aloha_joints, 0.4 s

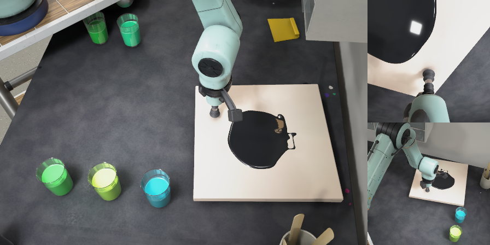R joints -33 55 0 102 -1 23 34, 750 186 41, 0 0 -100, 0 -100 0, 40. Camera 1147 -153 763, -48 30 -82, 60 79 -6
[-0.584, 0.966, 0.008, 1.774, -0.016, 0.404, 0.601, 1.00]

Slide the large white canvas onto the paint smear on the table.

[-0.594, 0.789, 0.002, 1.868, -0.002, 0.487, 0.595, 1.00]
